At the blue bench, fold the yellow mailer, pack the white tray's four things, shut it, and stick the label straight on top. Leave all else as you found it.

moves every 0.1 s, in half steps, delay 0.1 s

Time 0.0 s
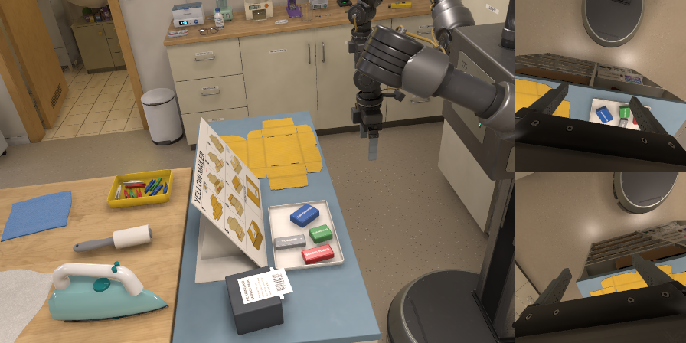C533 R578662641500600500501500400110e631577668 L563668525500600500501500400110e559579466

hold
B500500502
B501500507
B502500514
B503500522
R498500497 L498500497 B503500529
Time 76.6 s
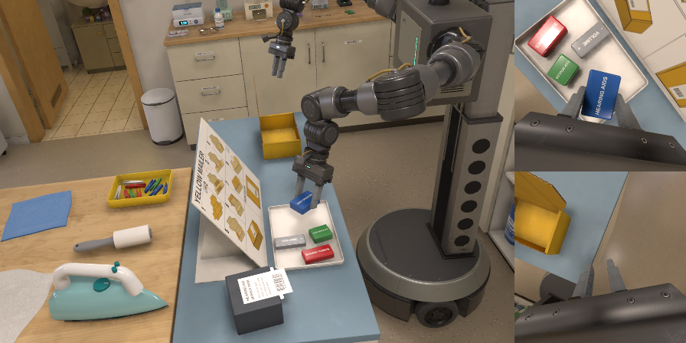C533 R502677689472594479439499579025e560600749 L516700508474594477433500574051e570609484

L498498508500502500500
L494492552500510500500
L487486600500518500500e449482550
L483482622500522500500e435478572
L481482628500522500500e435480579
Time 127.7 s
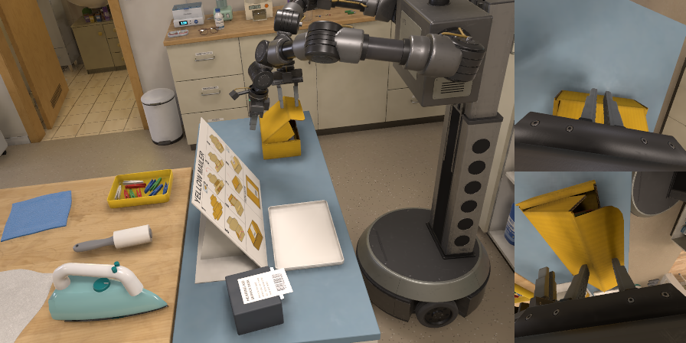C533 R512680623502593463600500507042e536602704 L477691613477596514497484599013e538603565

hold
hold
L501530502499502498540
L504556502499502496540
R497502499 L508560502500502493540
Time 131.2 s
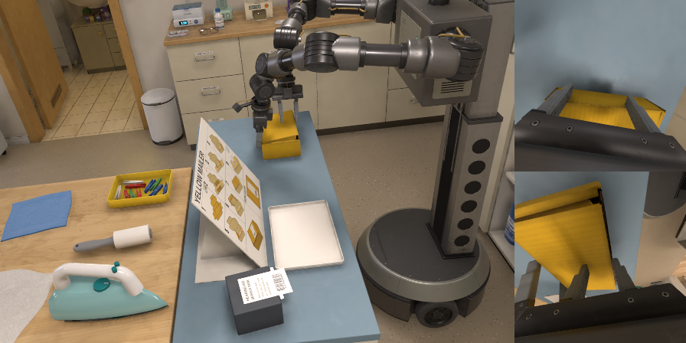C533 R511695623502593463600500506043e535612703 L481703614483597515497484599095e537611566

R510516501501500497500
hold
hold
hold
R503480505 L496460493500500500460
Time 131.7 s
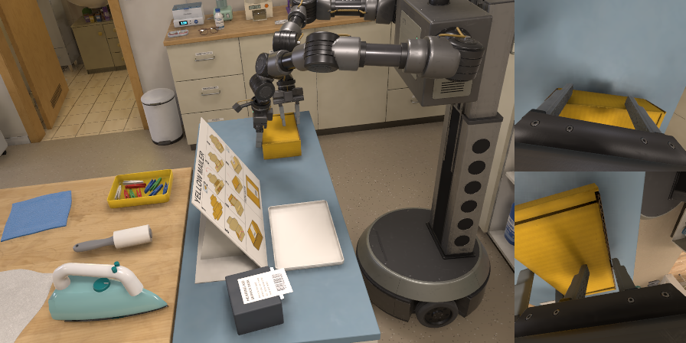C533 R512698623505593463600497506043e534614703 L481703614483597515497484599095e537611566

R501456512 L492420484500498500460
R491442516498500501500e508458516 L493404468507494503460
R480446520496500505500 L502418453514486507460
R461458528492500510500 L507446421529470514460
R439468535488500515500 L513468393542456520463e532496291
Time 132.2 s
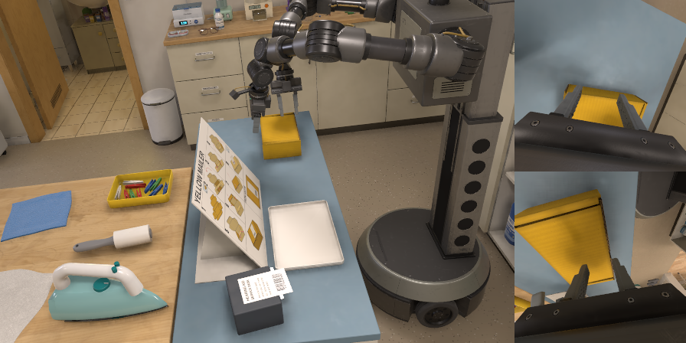C533 R511688627504592462600499506042e536607707 L480686608480596519493480598057e538599555

R428474540485498517500 L517478378549450523500
R424474545484498520500 L520476374551448526500
R422472549483498521500 L522476370554446527500
R427474546484500520500 L522476370553448525500e614570328
R454484528491500511500 L520480364550450525500e625570355
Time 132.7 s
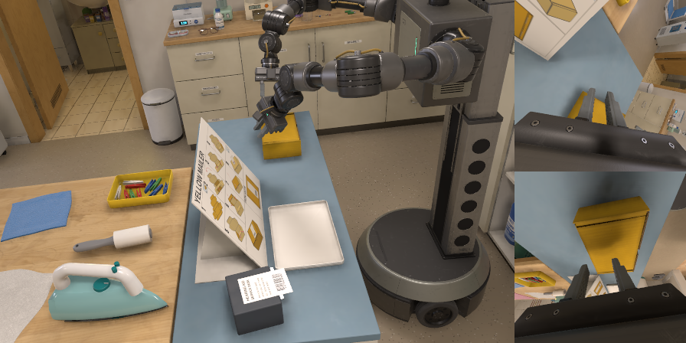C533 R492681638490586450599515507042e540608719 L484678577447575539463438569020e555606501

R482494509 L520484364547452524500e628566382
L524490362540458521500e626560404
L525496361534464518500e623548425
L527504360524472515500
L529512363516480513500
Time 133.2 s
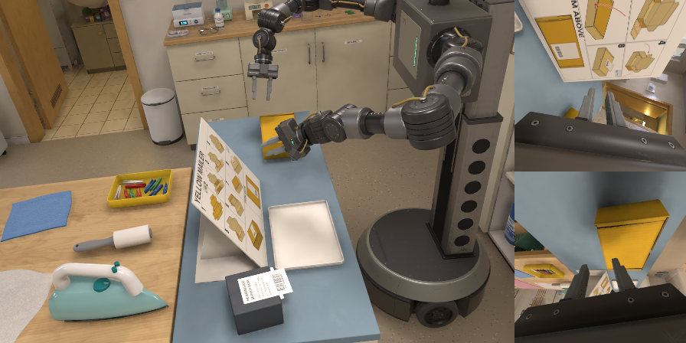C533 R486678641486583446598520506042e541608722 L490674541419546536460411522020e588622471

L530516365509486511500
L530520365507488507500
L530520365506490506500
L531520366504492507500
L531518366504490507500
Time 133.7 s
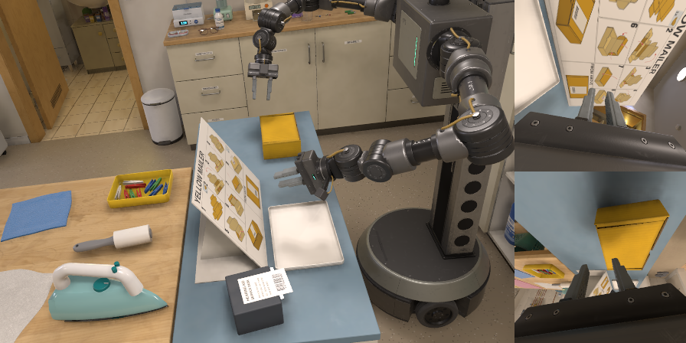C533 R486678641486583446598520506042e541608722 L499678505411535528465407507020e613626463

L532520368504490507500
L531520366504490507500
L531520366506490506500
L533520365506490506500
L532520368504490507500
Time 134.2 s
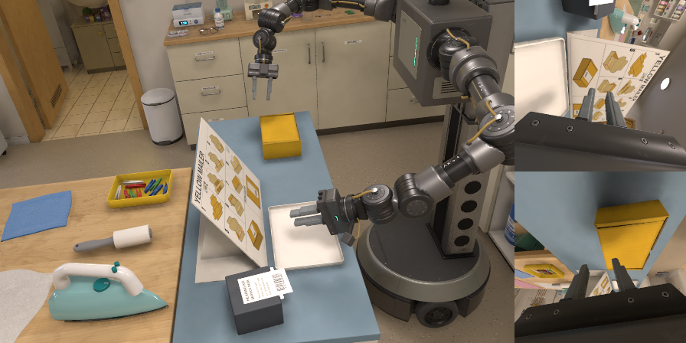C533 R486678642486583446598520506042e541608722 L507683469407529521470405500020e624627461

L531520366504490507500
L528518376504490507500e458526506
L518512423
L503500476501498502500
hold
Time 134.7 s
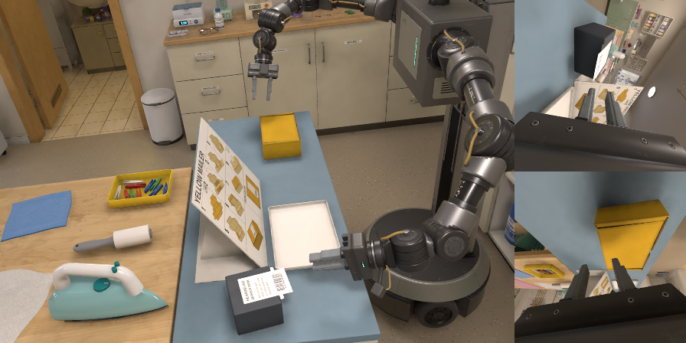C533 R486678641486583447598520506042e541608722 L515688438404524516475403494020e618632462

hold
hold
hold
R500500500500500500460 L481518493
R501500502500500500460 L463534488
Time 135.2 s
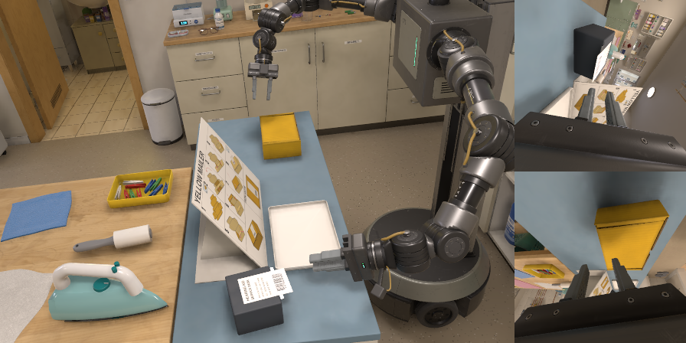C533 R486678642486583446598520506042e541608722 L515688438404524515475403494020e618632462

R500502500500500500460 L455540489
R499502498500500500469 L457534490
L460520490
L463508491
R501498502 L463502491
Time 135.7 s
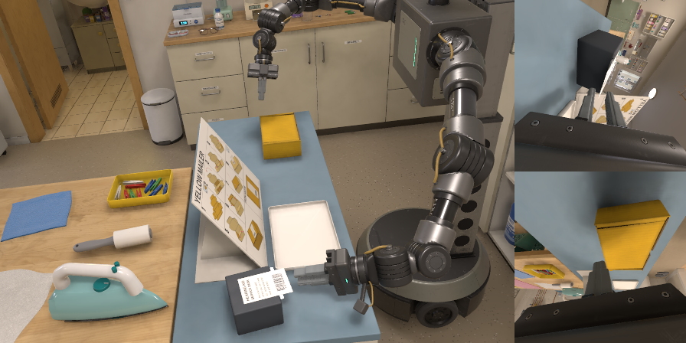C533 R486679641486583447598520506000e541608722 L504696435404524516475403494020e603646468

L466502492
L478502493
hold
hold
hold
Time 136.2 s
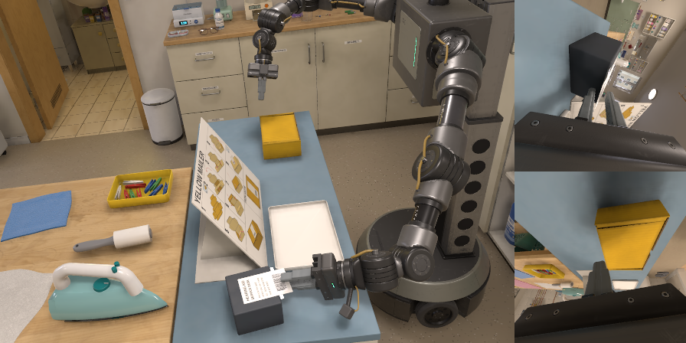C533 R486679642486583446598520506000e541608722 L498696433404524515475403494020e596656474

hold
hold
L500500500500500500480
hold
L501500502
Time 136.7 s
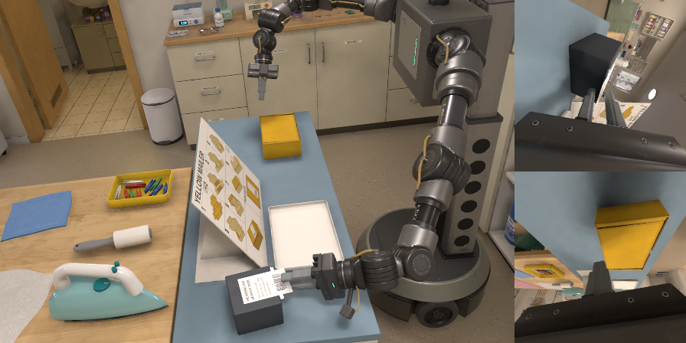C533 R486679642486583446598520506000e541608722 L498696433404524515475403494014e596656474

hold
L508510504
L527508508
L553502515
L576490517
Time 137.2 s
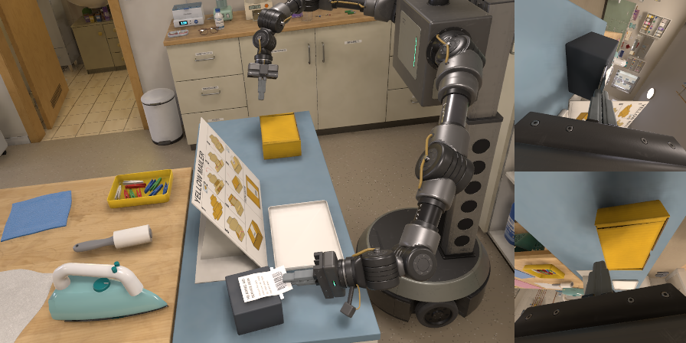C533 R486679642486583446598520506000e541608722 L499695434404522515477403494000e598652472

L585482516
L584478518
L573480531
L563480547
L541480576500504500500
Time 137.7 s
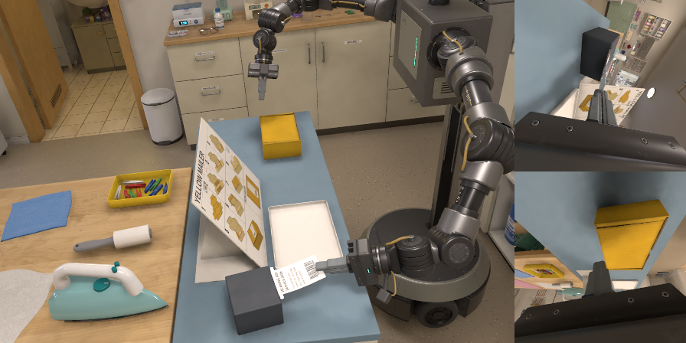C533 R486678641486583446598520506000e541608722 L519691438404523514476403494000e619632462

L514484611499508503500
L495488633499510503500
L488490640499508503500
L488490638499508503500
L489490639499508503500
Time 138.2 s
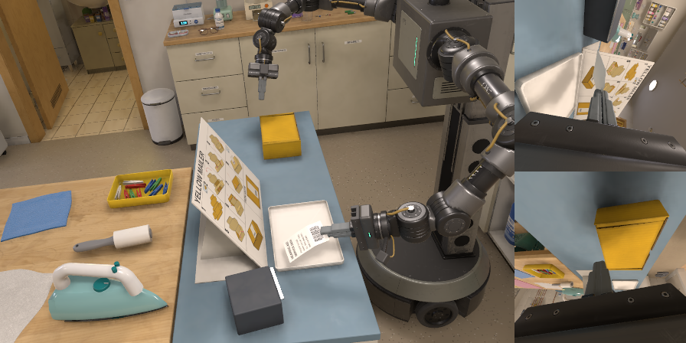C533 R486679642486583446598520506000e541608722 L523688467404522519477403495000e632626461

L491490638499508503500
L489490639501508504500
L489488639501508504500
L489490639501508502500
L490490636499508503500
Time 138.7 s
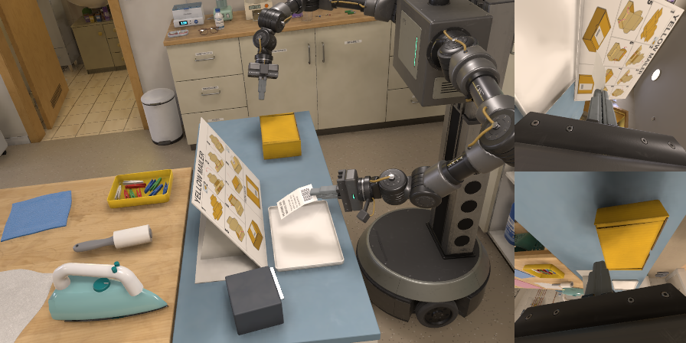C533 R486678642486583446598520506000e541608722 L520685504405519525480402497000e624629461

L490490636499508503500
L491490638501508504500
L491492635499506503500e403560538
L493496634501504502500e396568550
L493498634501504502500e397580566
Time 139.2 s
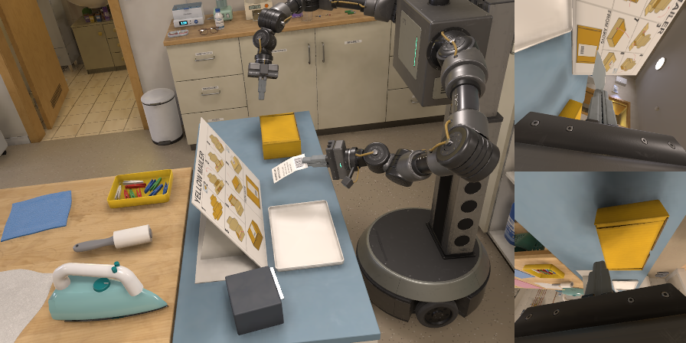C533 R486679642486583447598521506000e541608722 L517682540406517531482402499000e603642467

L496502635e404598583
L499504633500502500500e416608601
L500506634e443630617
L502506633499500498500e481650630
L503506630e515658646
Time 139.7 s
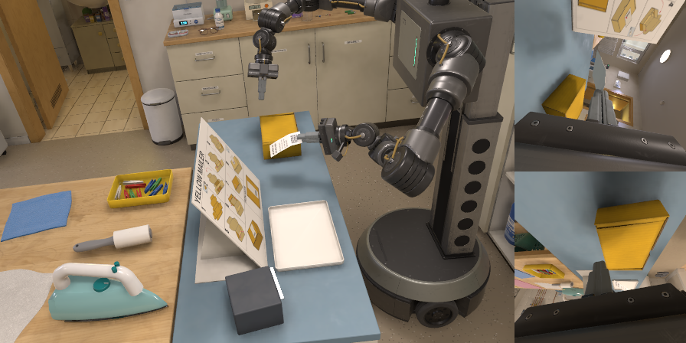C533 R486679642486583446598520506000e541608722 L516683576407517534482402499000e579668491

L503506630e535648661
L501508631500498500500e544626675
L501508631502498499500e537592675
L500508615501500497500e520552645
L497510593e519532612
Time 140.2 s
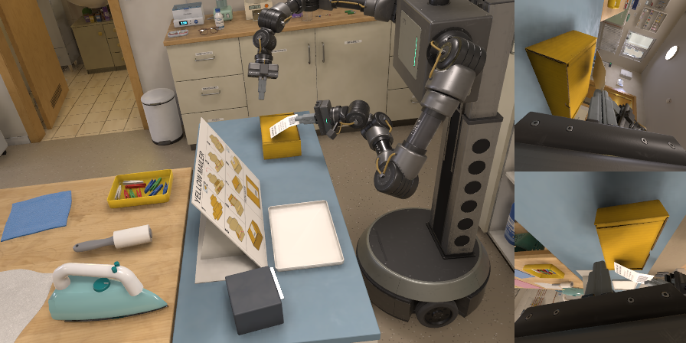C533 R486678642486583446598520506000e541608722 L516685611407518533480402499000e586702533

L490518562501500497500e519518569
L483530533501500494500
L479538512500500493500
L477540501500500493500
L483530499500502493500
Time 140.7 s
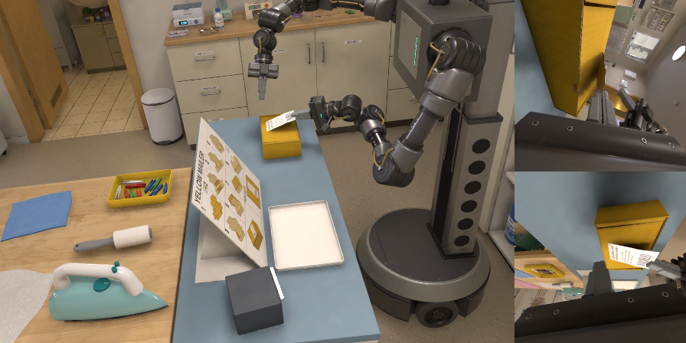C533 R486678642486583446598521506000e541608722 L513691626408523533475403498000e588706549

L492514498
L499502498500500500500
hold
hold
hold
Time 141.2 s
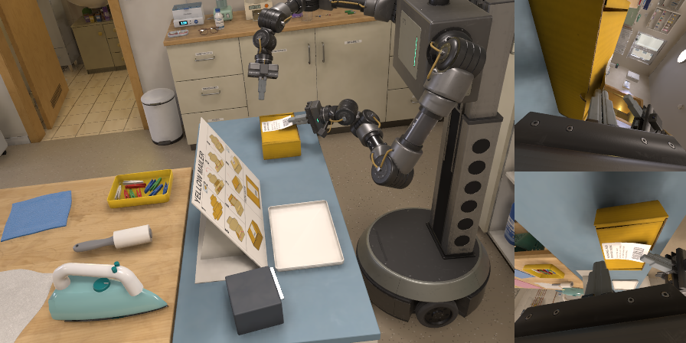C533 R486678642486583446598520506000e541608722 L511695625409525533473404498000e587705546

R502520470
R504538437
R505548425500502500500e478524445
R502548431e481526450
R502552446
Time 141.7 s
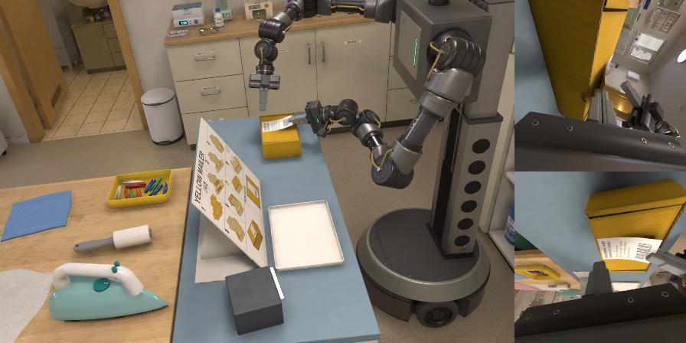C533 R487686630486583447598520505000e537612714 L511695625409525533473404498000e587706546

R502554460
R501542480
R501526494
R500516500
R501512502
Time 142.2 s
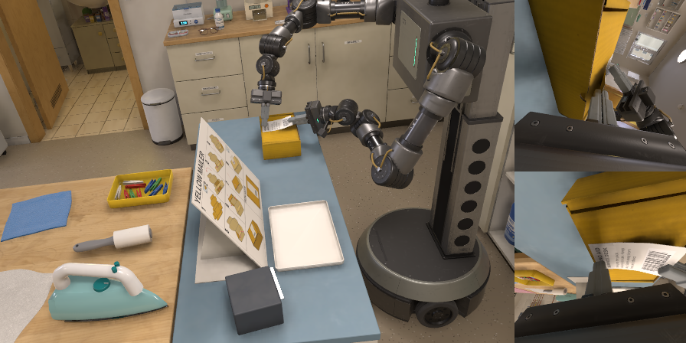C533 R487697622485583446598520505000e535620707 L511695625409525533473404498000e587706547

hold
hold
L501494502500500500514
L506488501
L526488502
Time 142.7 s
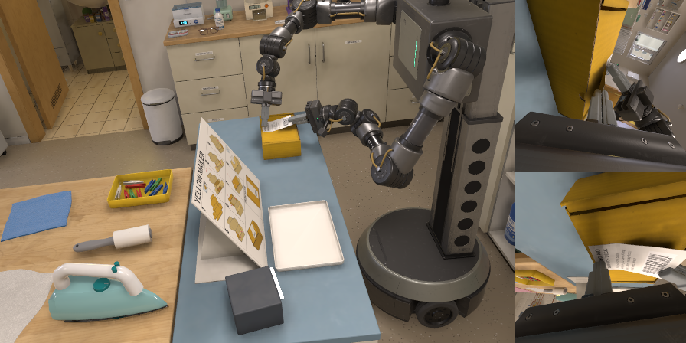C533 R487697622485583446598521505000e535621707 L511695625409525533473404499000e587705547

L548492504502502499500
L553502501503504498500
R500508500 L545508499504508495500e520506480
L528518498508520490500e486482421
L512528497513530487500e464458370
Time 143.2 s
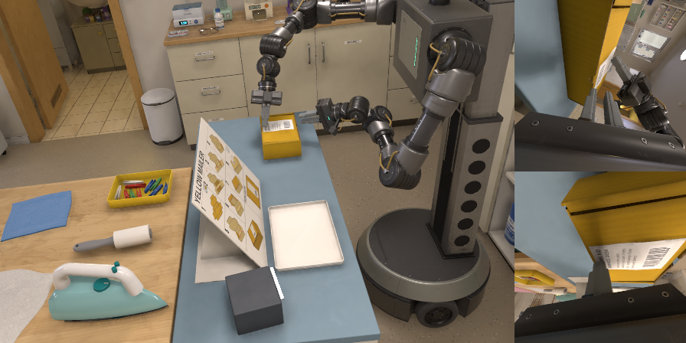C533 R487697622485583446598521505000e535621707 L522694626411527538470405498014e593708548

L507536493515536483500e450434348
L509542492516538480500
R506508501 L505542489513534480500
R520508501 L492536491509524484500
R535510503 L487526494503514491500
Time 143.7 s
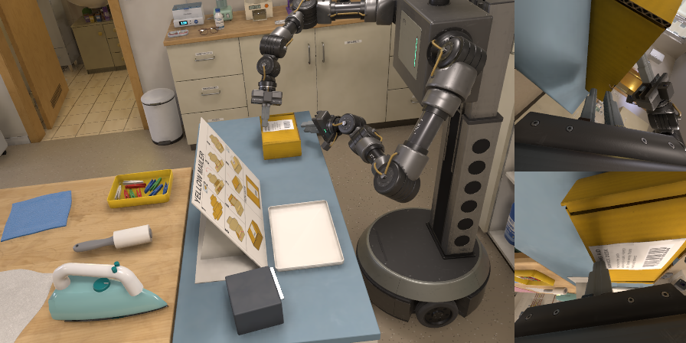C533 R488697622485583446598521505000e535621707 L523703624430532564456410497014e582693516

R544510505 L492514498
R548510504
R544512502
R544512502e503496515
R549512501e504500514
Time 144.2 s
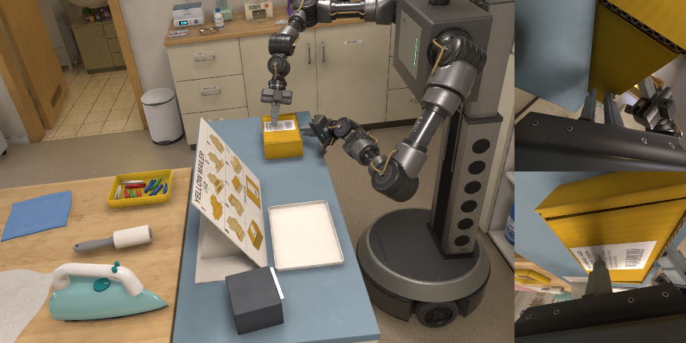C533 R497697623483582446597522504000e536621713 L522706624434533568454411498014e580689512

R552512502e503502515
R549512501
R547512502
R547512502
R543512503
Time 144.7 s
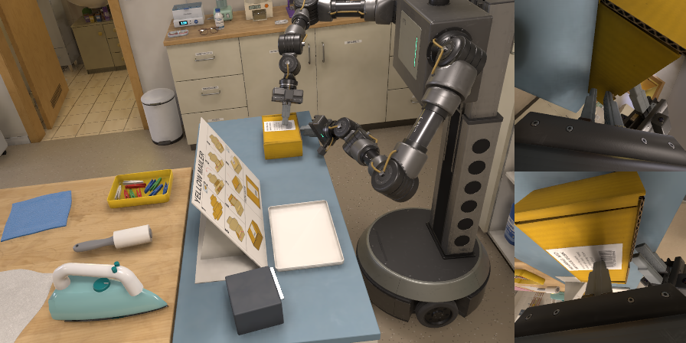C533 R507698624483582446597522504000e538621717 L523706624434533568453412498014e580689512

R530510502
hold
hold
hold
R504482507501498497540 L516484494500500500540
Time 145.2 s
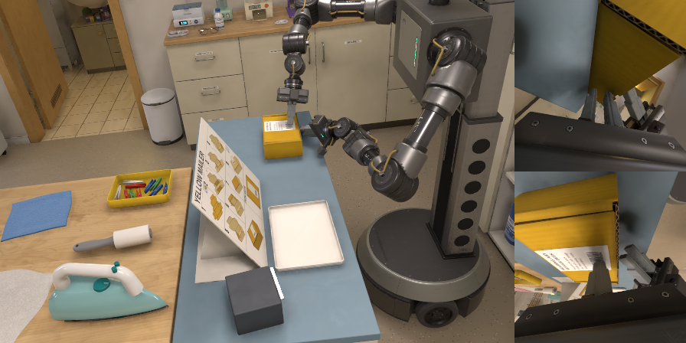C533 R511698624484583446597522504000e538621718 L523706624434533568453412498014e580689512

R504458514501498497540 L536468486500500500540
R497438524500500500540 L542456472501498497540
R494438535500500500540 L533454459498498494540
R487440549500500500534e522454541 L513448441498496489528
R482444563 L498444425497496485500
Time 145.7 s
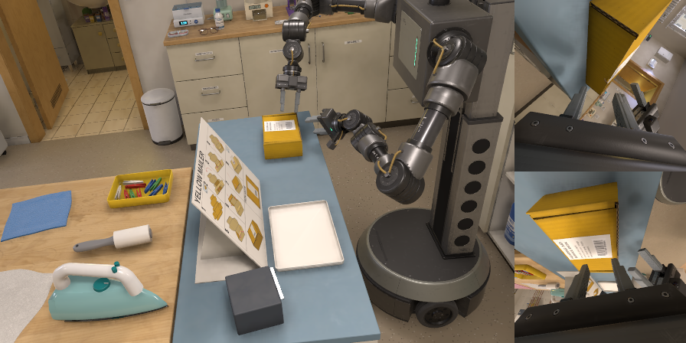C533 R511686630485583446598521505048e541614723 L530697617435535567451413498054e582686506

R479444569 L491440415498496482500e455358414
R482444570 L491440415496494483500e461346420
R480442571 L490440413496494483500
R481446565 L492444419496496483500
R489468541 L496466447497496488500
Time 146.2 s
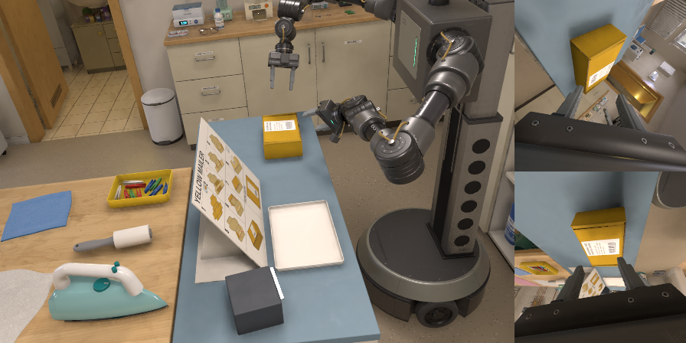C533 R505671648485583446598521505060e549604736 L528681595437546563439421497060e574652486

L497488478498498494500
hold
hold
R500500500
hold
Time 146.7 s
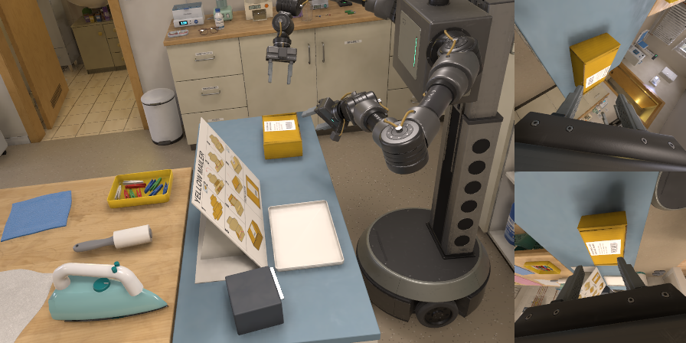C533 R504668651485583446598521505060e551602739 L528678590438549561436423497060e575641481

R501498502 L501498502
R501498502
L499500503
hold
hold
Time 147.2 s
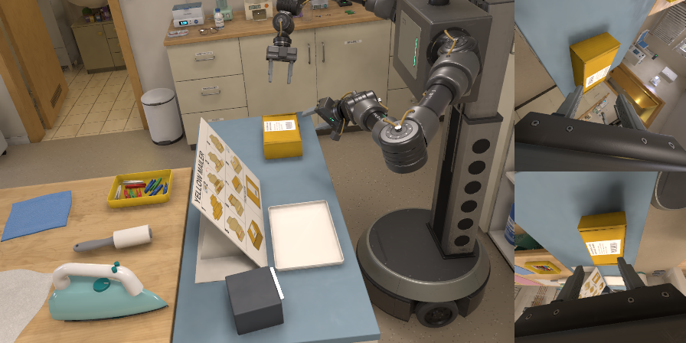C533 R505668652485583446598521505060e552602740 L528678590438549561436423497060e575641482

hold
hold
hold
hold
hold
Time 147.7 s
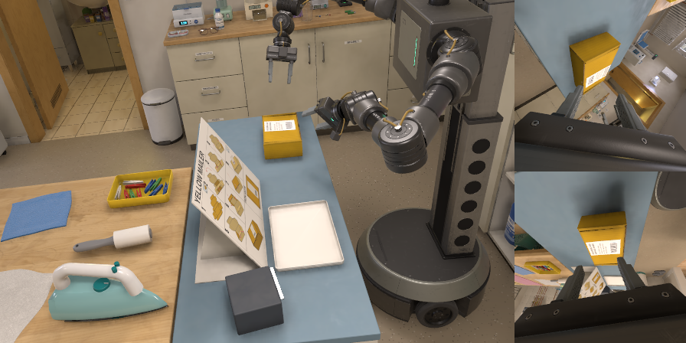C533 R505668652485583446598521505060e552602740 L528678590438549561436423497060e574641482

hold
hold
hold
hold
hold
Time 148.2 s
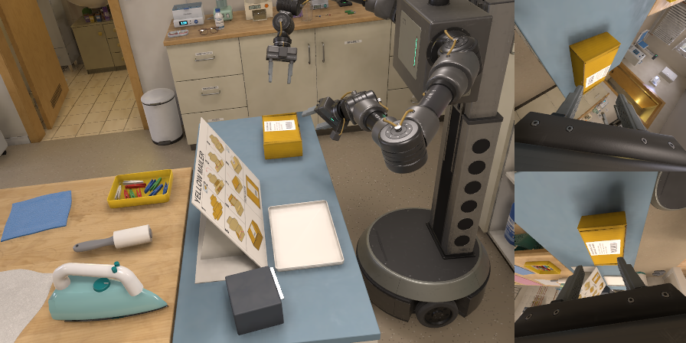C533 R505668652485583446598521505060e552602740 L528678590438549561436423497060e574641482

done
